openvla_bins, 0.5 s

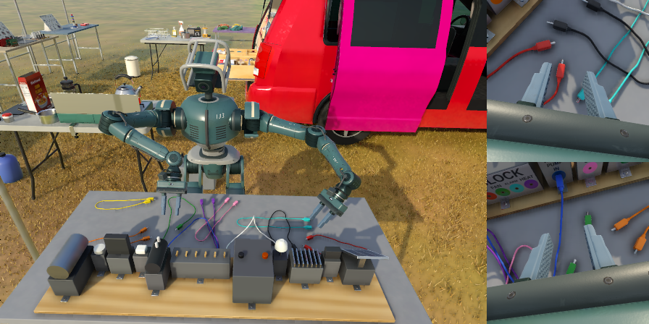R -285 195 1146, -4 99 -16, -100 -4 1, 42. L 293 235 1176, -59 79 17, -44 -49 76, 42. Base. Camera 894, 2 -85 -52

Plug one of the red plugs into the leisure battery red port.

128 128 128 128 128 128 97 128 128 128 128 128 128 97 128 127 126
